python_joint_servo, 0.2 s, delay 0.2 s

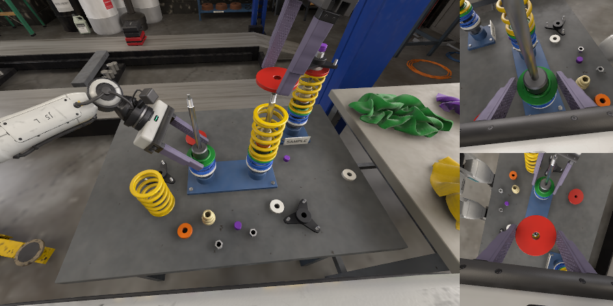R joints 106 33 -78 83 -68 101 -41, 480 -116 1094, -3 26 -97, 99 13 0, 83. L joints 69 43 -77 90 -66 63 -63, 476 60 865, -9 -70 -71, -99 13 0, 83. Torso joints 322. Base. Head -3 52. Camera 145 -5 1284, 61 -4 -79, -6 -100 0
right.servo_j([1.859, 0.575, -1.361, 1.445, -1.180, 1.763, -0.709])
right.gripper.move(0.083)
left.servo_j([1.200, 0.754, -1.344, 1.568, -1.160, 1.097, -1.098])
left.gripper.move(0.083)
torso.move(0.322)
base.move(0.000, 0.000, 0.000)
head.move(-0.061, 0.909)

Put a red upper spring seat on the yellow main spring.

right.servo_j([1.811, 0.598, -1.373, 1.490, -1.209, 1.720, -0.719])
right.gripper.move(0.073)
left.servo_j([1.200, 0.755, -1.344, 1.570, -1.160, 1.097, -1.098])
left.gripper.move(0.074)
